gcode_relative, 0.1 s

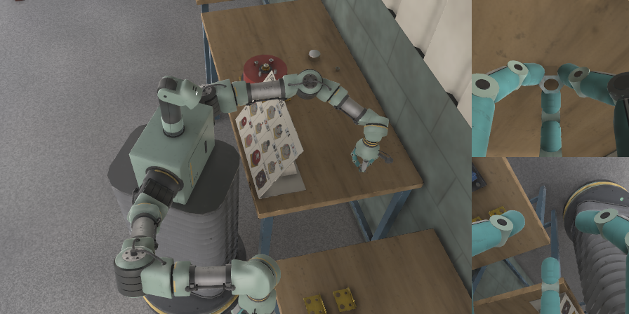R 447 -434 319, 0 1 -100, -93 37 0, 50, tips 0 -33 147, 28 16 147, -28 17 146. L 640 334 64, 0 1 -100, 13 -99 -1, 13, tips 0 16 146, 13 -7 146, -12 -6 146. Base. Camera 536 -834 1518, -20 57 -80, 94 34 0

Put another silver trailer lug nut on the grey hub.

T1 G91 G1 X-1.1 Y1.4 Z1.0 A-0.1 B-0.1 C0.0 S50.3
T2 G91 G1 X-1.0 Y1.1 Z0.2 A-0.1 B-0.1 C0.0 S0.0
M100 (base) -14.8 18.7 -1.3
